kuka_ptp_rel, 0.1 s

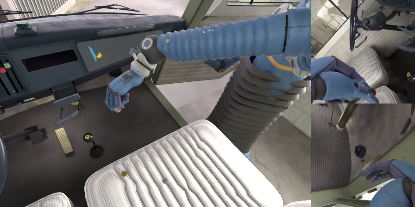R joints 23 7 -23 116 1 -101 24, 664 -82 -6, 0 0 -100, 100 0 0, 116, tips 15 -27 139, 23 111 142, 6 111 142, -11 111 137. L joints -28 130 8 95 73 -56 93, 740 699 267, 9 13 -99, -56 -81 -16, 4, tips 17 -28 144, 15 -59 143, 6 -35 75, -9 -33 64. Torso joints 425. Camera 552 1073 752, 10 -66 -74, -96 -25 9

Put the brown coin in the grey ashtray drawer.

L: PTP_REL {A1 -2.43, A2 0.67, A3 1.98, A4 -3.29, A5 1.64, A6 2.11, A7 -3.79}
L: GRIP(0.4)
